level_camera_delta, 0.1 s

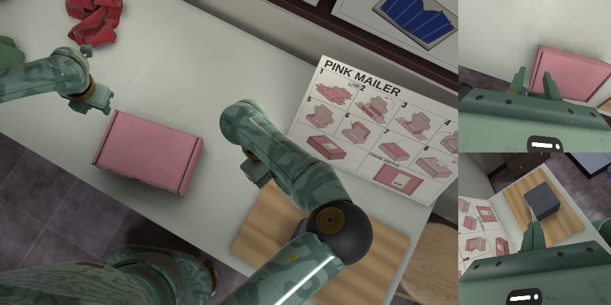R 116 905 148, 47 73 -49, -74 4 -67, 0. L -336 968 359, -1 100 0, 95 1 -32, 36. Base. Camera 1135, -1 97 24, 100 1 0

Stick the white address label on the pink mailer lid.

R476497507518508497499 L500500500 B500500500
